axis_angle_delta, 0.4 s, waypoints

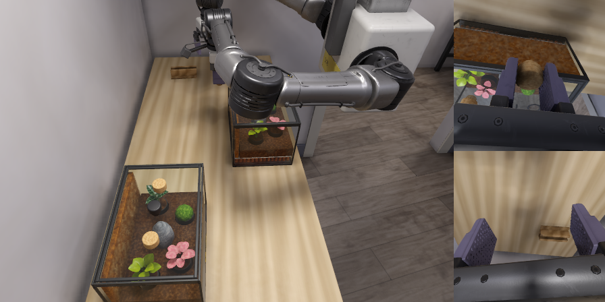R 489 -152 248, 0 0 -100, 94 34 0, 94. L 466 31 232, 0 0 -100, 0 -100 0, 30. Base. Camera 468 895 739, -2 -72 -70, -100 3 0

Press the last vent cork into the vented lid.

right position: 0.0 0.0 -0.1; rotation: -0.54 -0.30 -0.79 0.1
left position: -9.3 -2.5 1.1; rotation: -0.15 0.99 -0.05 0.6; gripper: 0.0
